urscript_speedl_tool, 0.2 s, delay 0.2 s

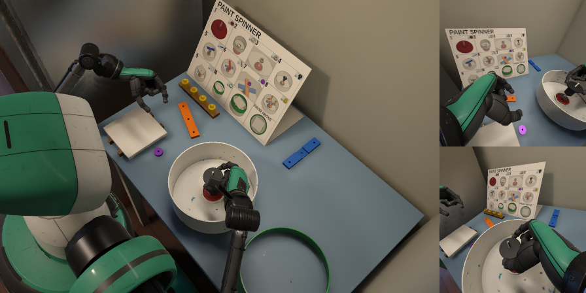R -8 952 502, -59 70 41, 56 -1 83, 33, tips 15 13 124, 15 78 125, 6 45 63, -10 42 56, -22 42 51. L -181 903 717, 38 76 -52, -82 1 -58, 27, tips 15 -18 124, 15 -76 126, 6 -44 74, -10 -40 66, -21 -39 60. Base. Camera 1096, 1 85 53, 100 -1 0

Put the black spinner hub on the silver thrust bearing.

speedl(in_tool([-0.041, 0.000, 0.039, 0.00, 0.00, 0.00]), a=5) # right
rq_move(208) # right
set_thumb([0.000, 0.000, 0.000]) # right
set_index([0.000, 0.000, 0.000]) # right
set_middle([0.000, 0.000, 0.000]) # right
set_ring([0.000, 0.000, 0.000]) # right
set_little([0.000, 0.000, 0.000]) # right
speedl(in_tool([0.000, 0.000, 0.000, 0.00, 0.00, 0.00]), a=5) # left
rq_move(185) # left
set_thumb([0.000, 0.000, 0.000]) # left
set_index([0.000, 0.000, 0.000]) # left
set_middle([0.000, 0.000, 0.000]) # left
set_ring([0.000, 0.000, 0.000]) # left
set_little([0.000, 0.000, 0.000]) # left
set_base([0.000, 0.000, 0.00])
